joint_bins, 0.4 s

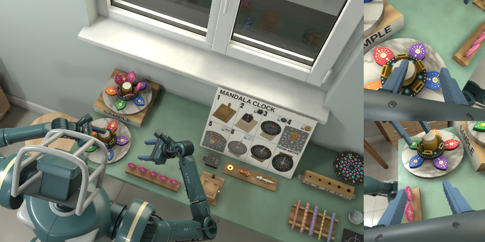R joints 32 38 -34 107 -91 77 -50, 423 -79 129, -2 77 -64, 100 3 1, 62. L joints 33 56 -54 124 -121 46 0, 420 106 99, 40 -62 -67, -84 -54 1, 54. Torso joints 363. Base. Camera -296 -405 1759, 48 13 -87, 36 -93 7

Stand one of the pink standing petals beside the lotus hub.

114 147 140 138 142 128 119 144 160 96 112 130 147 180 108 125 128 128 128 128
